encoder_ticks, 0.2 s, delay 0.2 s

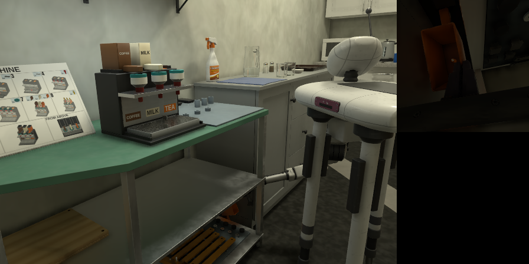R joints 27 55 -110 99 22 -52 53, 689 333 186, 45 41 -79, -67 74 1, 2. Torso joints 185. Base. Camera -873 785 1103, 95 -16 -27, -17 -98 -3
2358,2675,798,3178,2300,1452,2651,2,185,0,0,2048

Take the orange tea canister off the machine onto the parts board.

2375,2690,786,3208,2341,1421,2639,0,185,0,0,2048
